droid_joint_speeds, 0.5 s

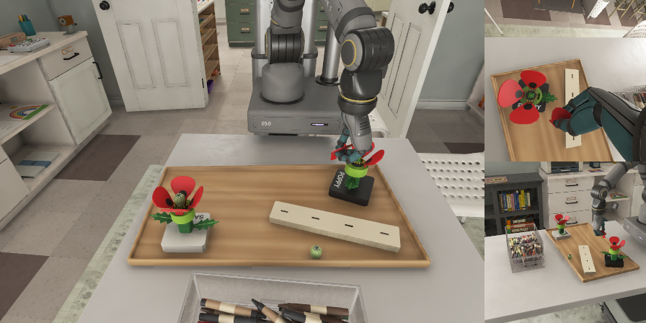R joints -8 23 14 100 -6 58 -9, 417 132 162, -52 -31 -80, 67 43 -61, 0, tips 12 34 104, 17 44 105, 4 44 105. Torso joints 500. Base. Camera 951 7 518, -80 -13 -59, -13 99 -5

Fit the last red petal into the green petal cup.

[-0.20, -0.11, -0.14, 0.15, 0.05, -0.12, 1.07, 1.00, 0.000, 0.000, 0.000, 0.000, 0.000, 0.000, 0.000, 0.000, 0.000, 0.000, 0.000, 0.000, 0.000]
